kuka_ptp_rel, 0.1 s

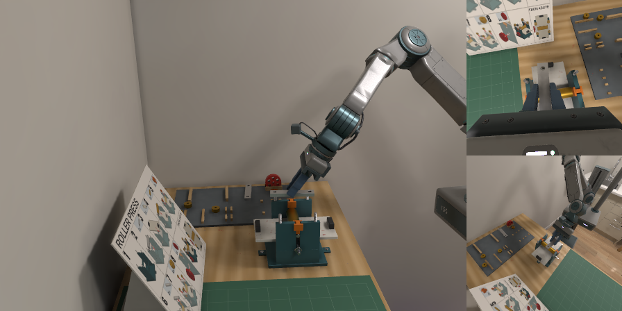R joints 47 45 70 110 93 -48 78, 651 -8 206, 55 -12 -83, -21 -98 0, 21. Torso joints 520. Base. Camera 941 1141 753, -11 -93 -35, -99 13 -4

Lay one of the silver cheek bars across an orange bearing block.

PTP_REL {A1 -0.33, A2 0.29, A3 -0.25, A4 0.64, A5 -0.89, A6 0.72, A7 0.00}
GRIP(10.0)
